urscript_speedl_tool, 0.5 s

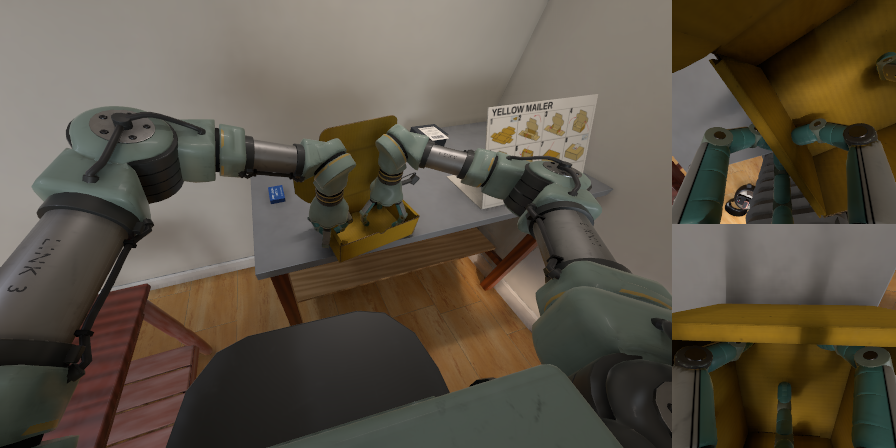R 135 484 484, 0 100 7, -8 7 -99, 78, tips 0 -46 147, 41 24 146, -41 24 146. L -21 466 393, -5 99 10, 90 0 43, 9, tips 0 18 131, 7 -7 130, -8 -7 130. Base. Camera 503, 0 73 68, 100 0 0

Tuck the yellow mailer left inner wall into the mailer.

speedl(in_tool([0.000, 0.002, -0.001, 0.00, 0.00, 0.00]), a=5) # right
rq_move(142) # right
set_thumb([0.000, 0.000, 0.000]) # right
set_index([0.000, 0.000, 0.000]) # right
set_middle([0.001, 0.002, 0.001]) # right
speedl(in_tool([-0.019, 0.038, -0.066, 0.00, -0.13, 0.00]), a=5) # left
rq_move(204) # left
set_thumb([0.000, 0.008, 0.005]) # left
set_index([0.022, -0.008, 0.006]) # left
set_middle([-0.020, -0.008, 0.005]) # left
set_base([0.000, 0.000, 0.000])
